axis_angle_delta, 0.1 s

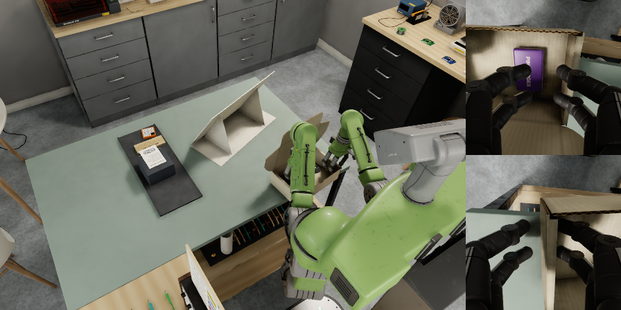R 476 -311 905, -1 11 -99, -13 99 11, 28, tips 18 -22 147, 18 22 147, -18 22 146, -18 -22 147. L 466 -106 972, 1 -9 -100, -13 99 -9, 27, tips 19 22 146, 18 -22 146, -18 -21 146, -18 21 146. Base. Camera -147 569 2075, 57 -35 -75, -51 -86 1

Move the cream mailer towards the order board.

right position: 0.0 0.1 0.1; rotation: -0.74 -0.66 -0.12 0.3; gripper: 2.8; thumb: 0.0 0.0 0.0; index: 0.0 0.0 0.0; middle: 0.0 0.0 0.0; ring: 0.0 0.0 0.0
left position: -1.7 2.6 -0.2; rotation: -0.98 -0.15 -0.09 0.4; gripper: 2.0; thumb: 0.0 -0.1 0.0; index: 0.0 0.1 0.0; middle: 0.0 0.1 0.0; ring: 0.0 -0.1 0.0
base: 0.0 0.0 0.0
